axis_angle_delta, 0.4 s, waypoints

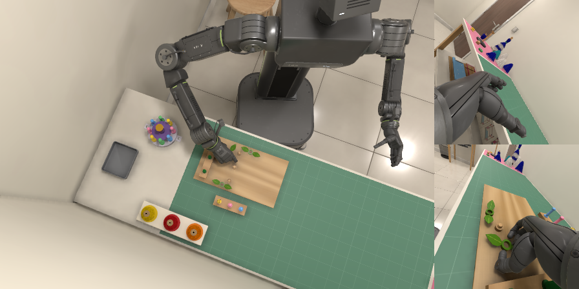R 382 -266 5, -16 18 -97, 75 66 0, 17, tips 14 19 90, 14 60 91, 5 37 62, -8 34 56, -18 33 50. L 382 333 77, 76 -64 10, -64 -76 8, 81, tips 13 10 103, 18 -89 104, 3 -89 105, -11 -90 102, -24 -88 86. Base. Camera 647 -285 1384, -21 -2 -98, -4 100 -2

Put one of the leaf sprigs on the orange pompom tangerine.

right position: 0.0 0.0 -0.1; rotation: -0.02 0.13 -0.99 0.4; gripper: 0.9; thumb: 0.0 0.5 0.0; index: 0.0 -0.8 0.1; middle: 0.0 0.0 0.0; ring: 0.0 -0.1 0.0; little: 0.1 0.0 0.0
left position: 0.0 0.0 0.0
